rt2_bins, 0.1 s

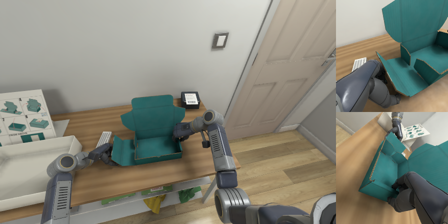R 526 -105 45, 17 8 -98, 15 98 10, 0, tips 13 40 123, 19 57 124, 7 45 62, -10 43 56, -22 41 51. L 475 208 22, -2 -52 -86, -99 10 -4, 31, tips 14 -15 124, 15 -79 125, 6 -43 74, -10 -40 66, -21 -39 60. Base. Camera 113 -8 658, 72 -7 -69, -10 -99 0

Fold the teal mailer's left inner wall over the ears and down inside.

0 128 128 128 128 128 128 255 128 128 128 128 128 128 128 128 128 128 128 128 128 128 128 128 126 131 134 114 130 175 128 128 128 128 128 128 128 128 128 128 128 128 128 128 128 128 128 128
